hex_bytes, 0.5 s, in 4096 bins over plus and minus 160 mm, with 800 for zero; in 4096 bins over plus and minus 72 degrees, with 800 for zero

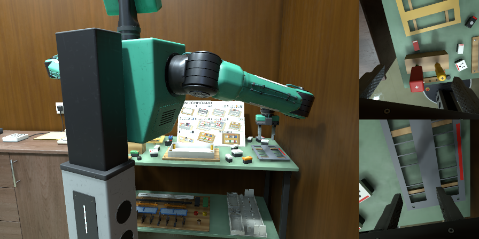R 454 354 1249, 0 100 0, 99 0 -14, 56. L -312 114 1458, 0 100 0, 89 0 -46, 110. Base. Camera 459, 0 20 98, 100 2 0

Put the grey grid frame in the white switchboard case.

7F78FA9968088007D67E98008047FE800800800000800800800
